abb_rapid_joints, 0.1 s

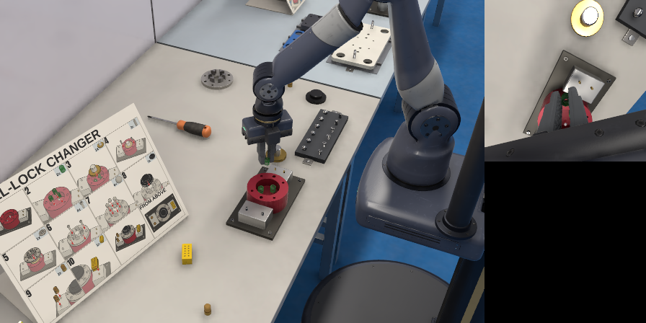R joints -22 30 106 -1 45 69, 403 136 88, 0 -1 -100, -73 -68 1, 13. Torso joints 535. Base. Camera 5 1190 1069, 30 -69 -66, -91 -40 0
MoveAbsJ [-21.8,29.5,105.7,-0.7,44.9,69.0], vmax, fine, tool0;
g_MoveTo 12.6;
Set_torso [535.0];
Set_base [0.0,0.0,0.0];

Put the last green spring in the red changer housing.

MoveAbsJ [-27.0,29.4,105.8,0.0,45.0,82.5], vmax, fine, tool0;
g_MoveTo 9.5;
